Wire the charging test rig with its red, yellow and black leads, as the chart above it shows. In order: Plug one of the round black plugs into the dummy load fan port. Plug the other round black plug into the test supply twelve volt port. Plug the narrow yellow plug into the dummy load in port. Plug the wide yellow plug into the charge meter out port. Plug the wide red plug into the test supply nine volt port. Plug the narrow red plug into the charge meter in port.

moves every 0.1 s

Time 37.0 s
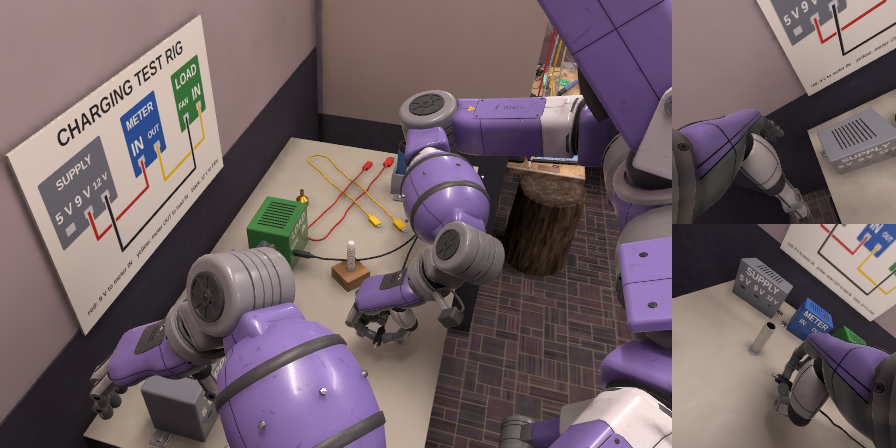C539 R518671389500600500405500532002t519534606i519556607m507545563r490543556e540617458 L456633342499600500599501488096t515512623i521394624m504394625r487393622e521615283

R512529470500496500500
R509524478499497500500
R506517488
R502511496
R500506500
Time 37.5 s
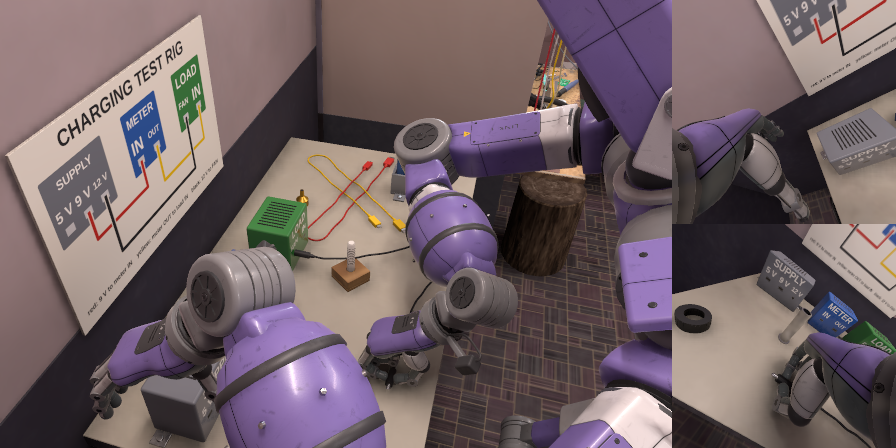C539 R521681381500600500404500529002t519534606i519556607m507545563r490543556e539624449 L456633342499600501599501488096t515512623i521394624m504394625r487393622e521615283

R500504500
R500502500
hold
hold
Rt500503499i500497498
Rt499500500i500499500
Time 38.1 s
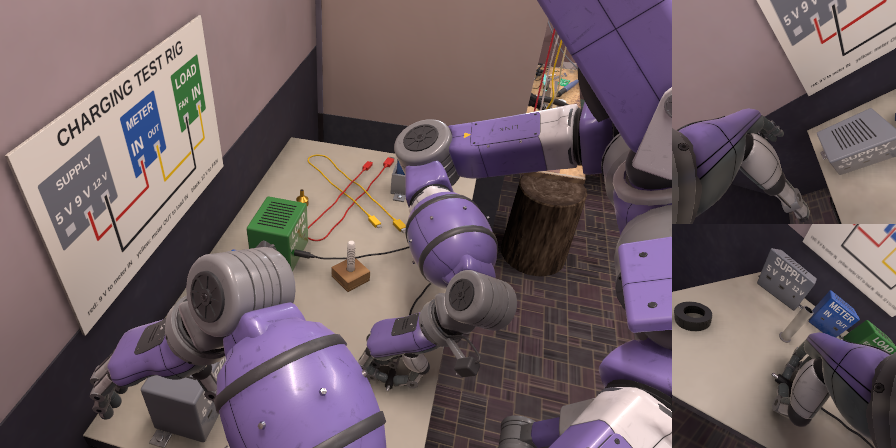C539 R521682381500600500404500529002t519534607i519556607m507545563r490543556e539625449 L456633342499600501599501488096t515512623i521394624m504394625r487393622e521615283

Rt500499500i500501500
Rt500498500i500502500
Rt500498499i500502499
Rt500497500i500503500
Rt500494501i499507500m500499504r500499504
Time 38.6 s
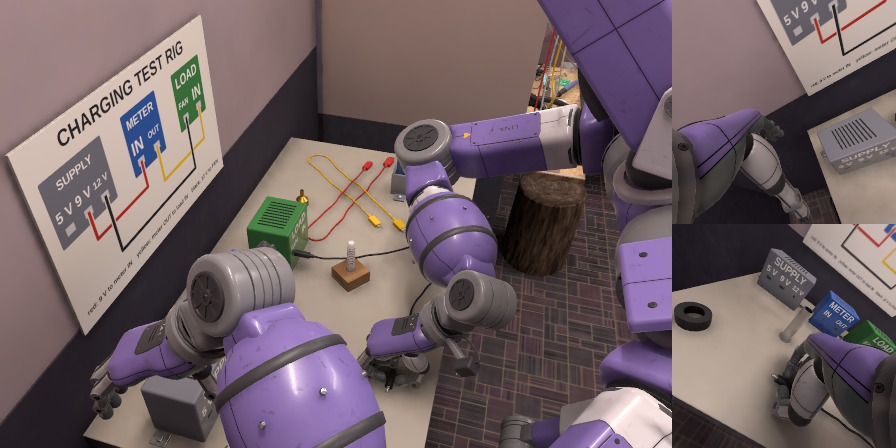C539 R521682381500600500404500529007t518530606i519560607m507545563r490543556e539625449 L456633342499600501599501488096t515512623i521394624m504394625r487393622e521615283

Rt500496500i499507500m500500506r500498506
Rt499498500i499505500m500500506r500497507
Rm500500506r500499505
Rm500499505r500500504
hold
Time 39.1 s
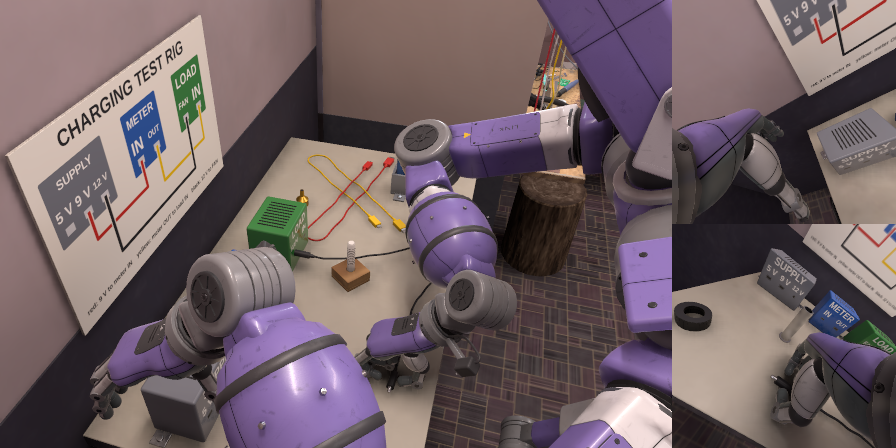C539 R521682381500600500404500529013t517527607i518566607m507544573r490540565e539625449 L456633342499600501599501488096t515512623i521394624m504394625r487393622e521615283

Rm500499502r500500502
hold
hold
R500494500
R500487501
R502480506
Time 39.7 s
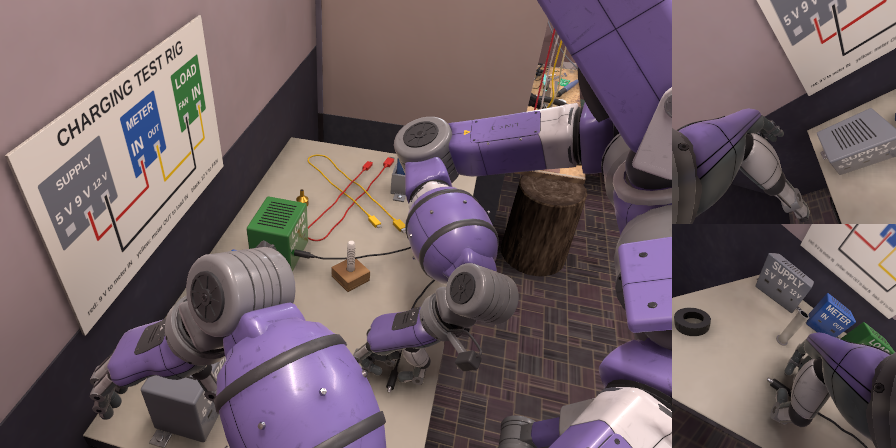C539 R522678381500600499404500529013t517527607i518566607m507543574r490540566e539624449 L456633342499600501599501488096t515512623i521394624m504394625r487393622e521615283

R503475510e499485509
R503478511e500486510
R502485510e501490509
R502493506
hold
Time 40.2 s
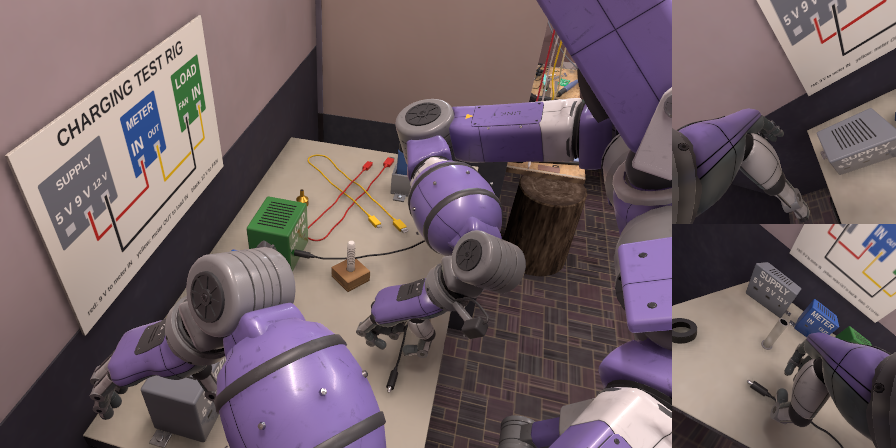C539 R523670386500600499404500528013t517527607i518566607m507543574r490540566e539618454 L456633342500600501599501488096t515512623i521394624m504394625r487393622e521615283

hold
hold
R500506500500501500500 L498500494
R501514500 L496500487
R502522500501502500500 L495500481
R503525501501503500500 L494499478
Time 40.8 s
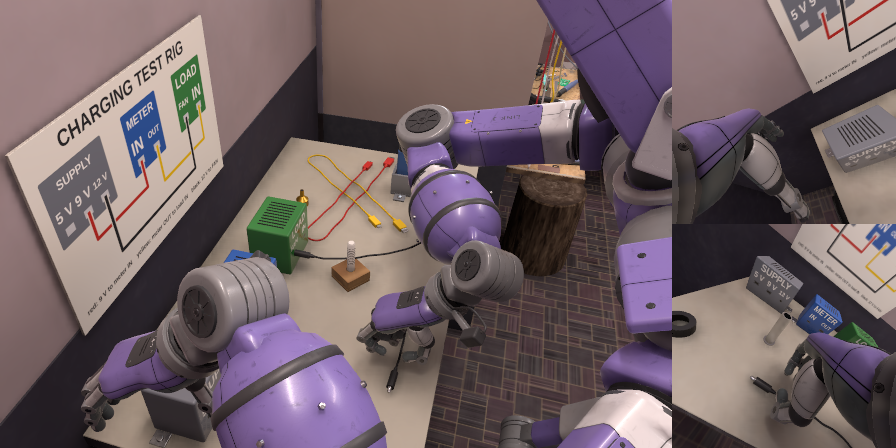C539 R523675386500600500405500530013t517527607i518566607m507543574r490540566e540622453 L454633338500600501599501488096t515512623i521394624m504394625r487393622e523614280

R502521501 L494499481
R501513500e501504499 L496500488
R501508500 L498500494499500500500
R500505500
L500500500
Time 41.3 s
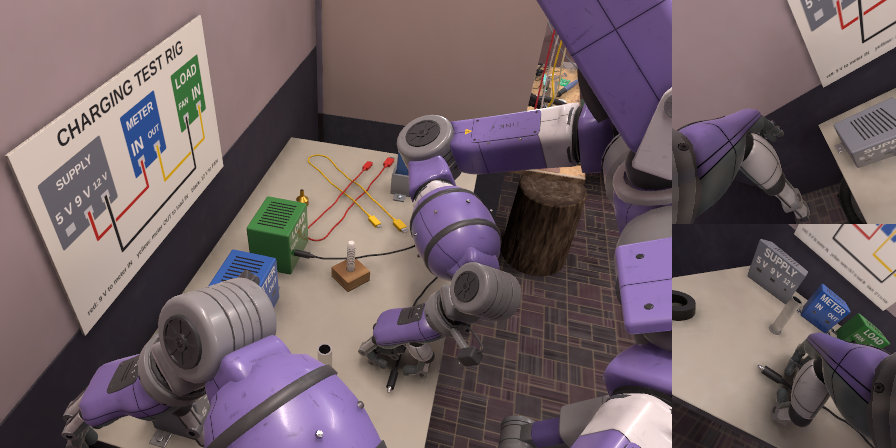C539 R524683386500600500405500532012t517527607i518566607m507543574r490540566e541625452 L453633332500600500599500488096t515512623i521394624m504394625r487393622e525613278

Ri499500501
hold
Rt500501500
Rt500503500i500498501
Rt500505500i500495501
hold
Rt500503500i500495500
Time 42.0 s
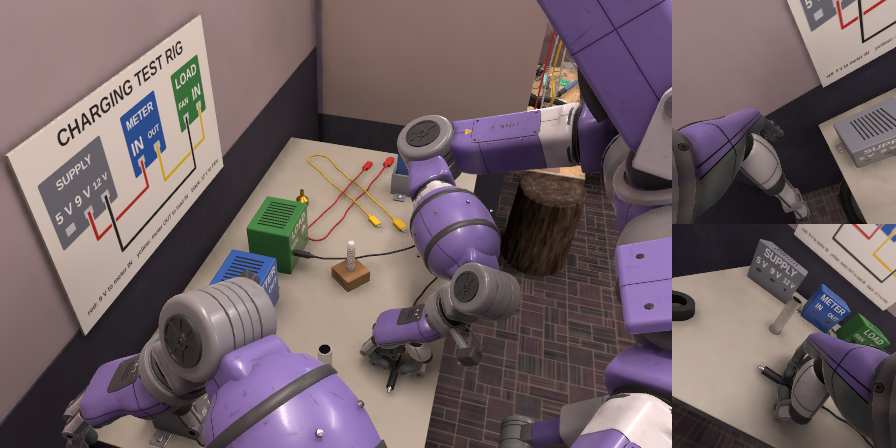C539 R524682386500600500405500532006t517531607i518561608m507543574r490540566e541625452 L453633332500600500599500488096t515512623i521394624m504394625r487393622e525613278

Rt500502500i500495500
Rt500502500
Rt500502500i500495501
Rt500503500i500496501
Rt500503500i500495500
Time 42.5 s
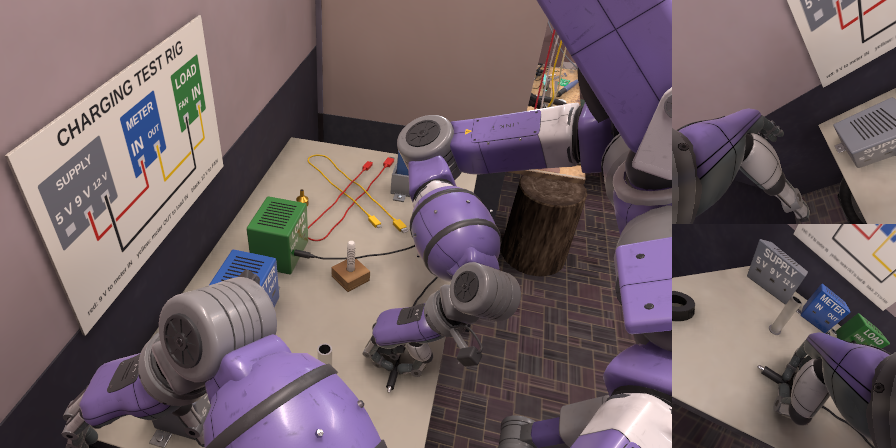C539 R524682386500600500405500532000t517535607i519555608m507543574r490540566e541625453 L453633332500600500599500488096t515512623i521394624m504394625r487393622e525613278

Rt500503500
R501501500t500500499i500499499
Rt501503498i501497498m500500499r500500499
Rt501506497i501494497m500500497r500500497
Rt501507497i501493497
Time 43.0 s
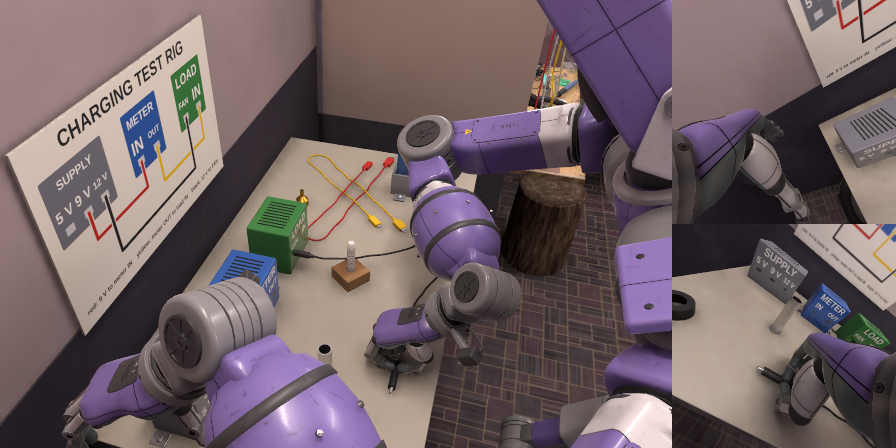C539 R524683386500600500405500532000t518537606i519553607m507543573r490540565e541625453 L453633332500600500599500488096t515512623i521394624m504394625r487393622e525613278

Rm500500497r500500497
R500501500t501505497m500500497r500500497
Ri501495498m500500497
Rm500500497r500500497
Rt500507497i501494497m500500497
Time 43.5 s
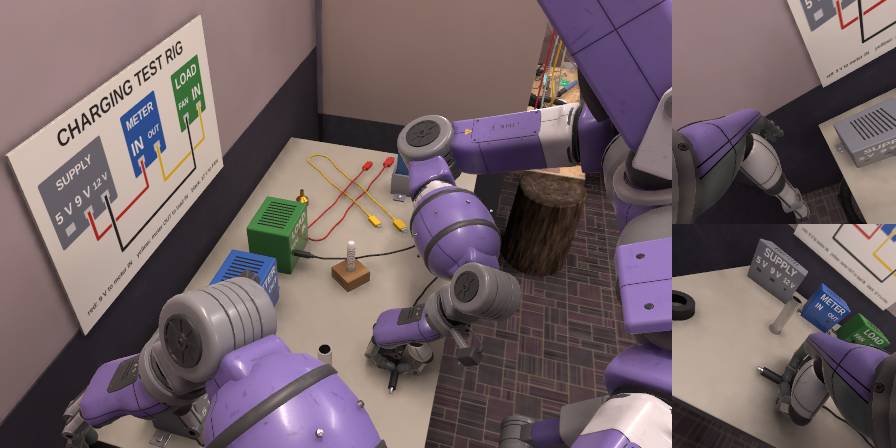C539 R524682386500600500405500532000t518536606i519552607m507543568r490540560e541625453 L453633332500600500599500488096t515512623i521394624m504394625r487393622e525613278

Rm500500497r500501497
Rm500500497
Rt501507497r500501498
Rm500501498r500501498
R500500500
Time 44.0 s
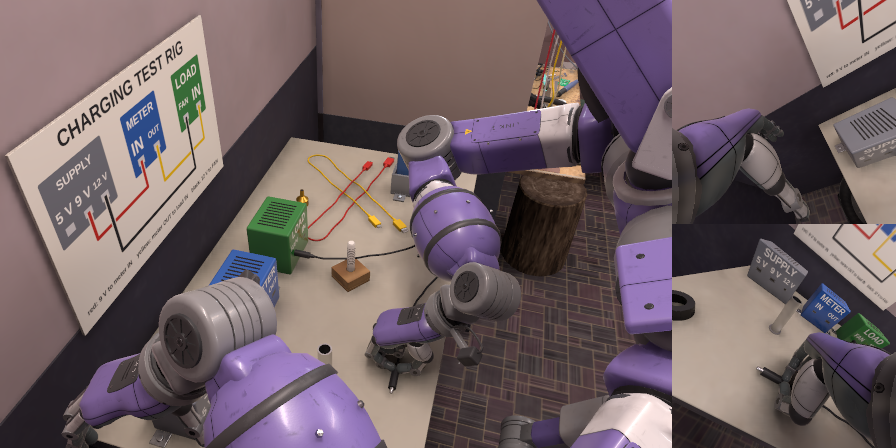C539 R524682386500600500405500532000t518537606i519552607m507544564r490542556e541625453 L453633332500600500599500488096t515512623i521394624m504394625r487393622e525613278

R500494500
R500487501500501500500t501506497m500501499r500501500
R500479506500505499500t501504498i501496498
R500474511499510497500t500503499i500497499m500500501r500500501e496481505
R500472516498514495500m500499503r500500502e495471508
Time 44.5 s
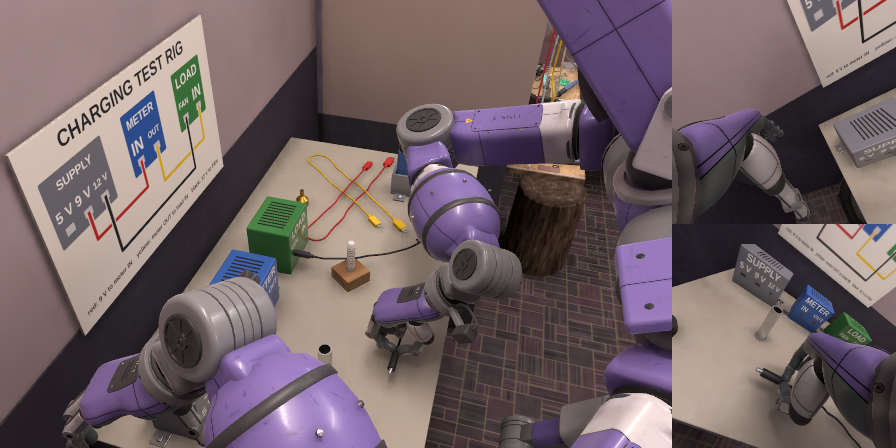C539 R524673389503600499409503541000t517536607i519552608m507545563r490543557e540621454 L453633332500600500599500488096t515512623i521394624m504394625r487393622e525613278

R500473518498515494500t501504498i501496498e496466511
R499475521498517494500t501504498r500500501e499465514
R497479523497517495500t501505497e503465516
R494485526497517495500t501506497i501495497m500501499r500500499e507466519
R492492527496517495500t501505498e510469518
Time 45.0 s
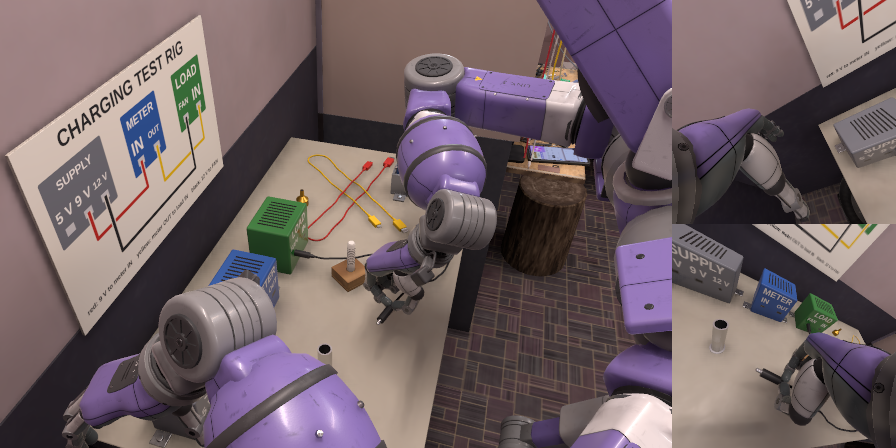C539 R522662402511599491427514567000t518537606i519552608m507545565r490543557e540603462 L453633332500600500599500488096t515512623i521394624m504394625r487393622e525613278

R488496523496517495500t500504498i500496498e510478517
R483498519496517495500e507484510
R476499510495517496500m500499501r500499501e502492502
R472500501495517497500
R472500494495517497500
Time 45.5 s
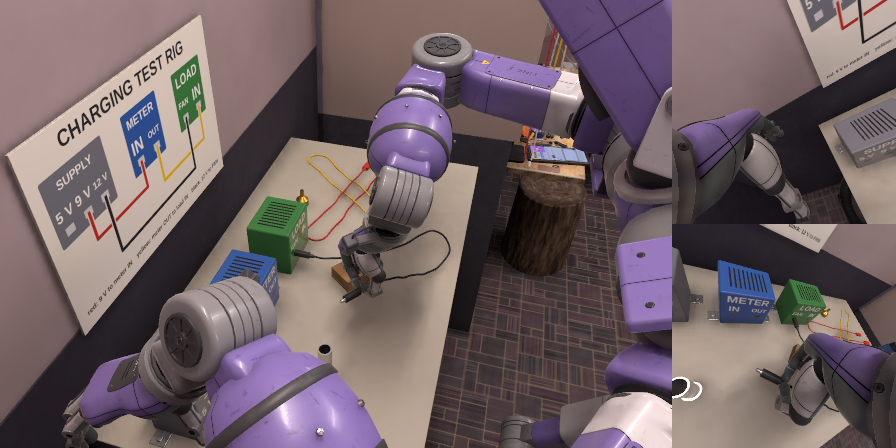C539 R511661407514596478454526585000t517536607i519552608m507544565r490542558e543596466 L453633332500600500599500488096t515512623i521394624m504394625r487393622e525613278

R472501489495517497500t501505498
R473500485495516498500i501495497m500501499r500501499
R474500482495517498500t501506497i501494497
R475500480494517499500t501507496i501494496m500501498
R476501479494517500500t501508496i501493496r500501499
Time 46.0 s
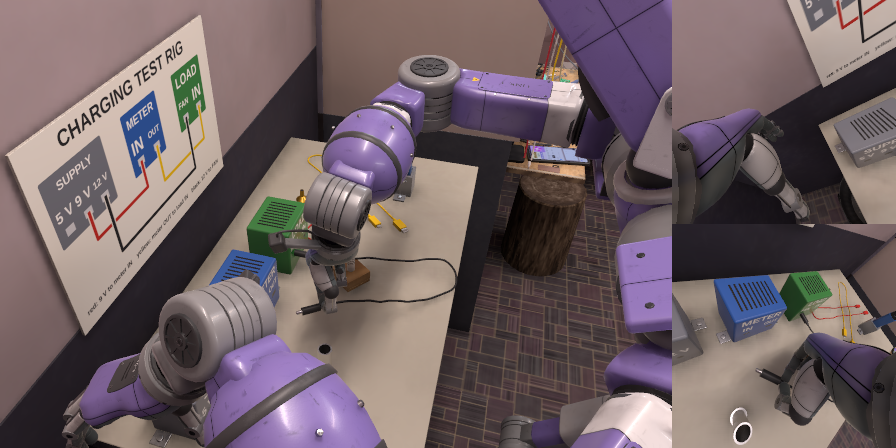C539 R497661397509593464484537592000t517537606i519552608m507545564r490543557e537600455 L453633332500600500599500488096t515512623i521394624m504394625r487393622e525613278

R477501478494517500500e490504476
R477500478494517500500e491503476
R478500478494517500500e493504477
R479502477494517501500
R481506478494516501500
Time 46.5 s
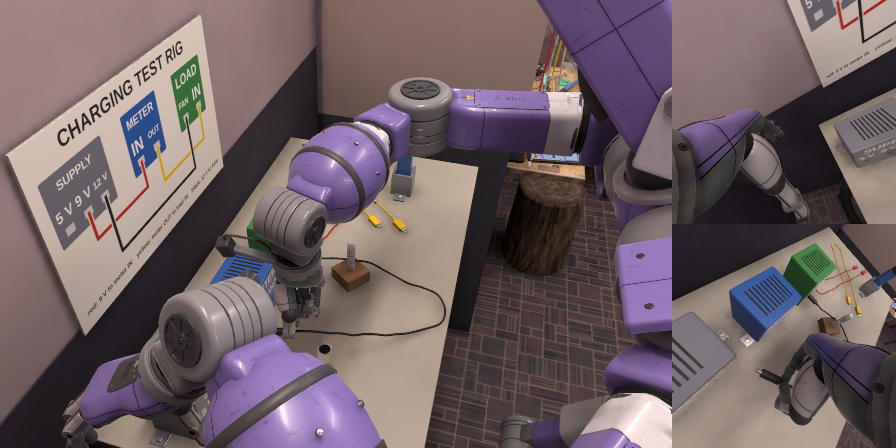C539 R484662384496588453513547587000t517537606i519552608m507545563r490543556e532603441 L453633332500600500599500488096t515512623i521394624m504394625r487393622e525613278

R483511481494516502500
R486515484494516502500
R489517487495515502500
R493514490496511502500
R496509494497507501500
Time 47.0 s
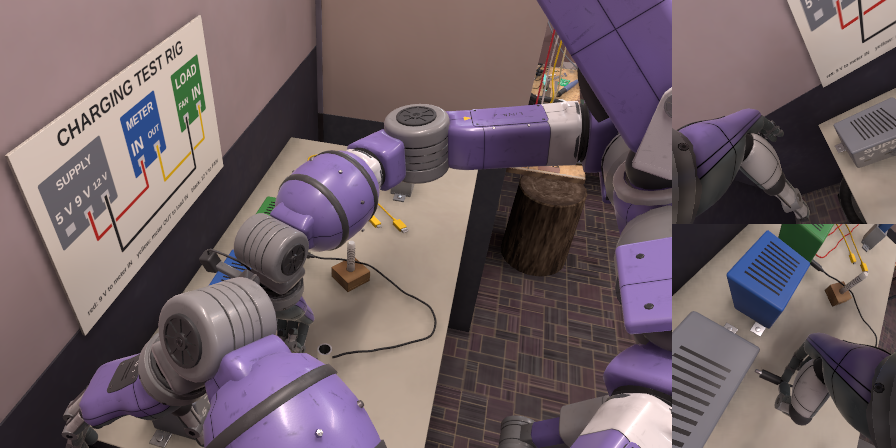C539 R478669376482583448533555577000t517537606i519552608m507545563r490543556e531609433 L453633332500600500599500488096t515512623i521394624m504394625r487393622e525613278

R498504498t501506497i501494497
R499501500500501501500t501504498i501496498
Ri501497498m499499501r500499501
Rm499499502r500499502
hold
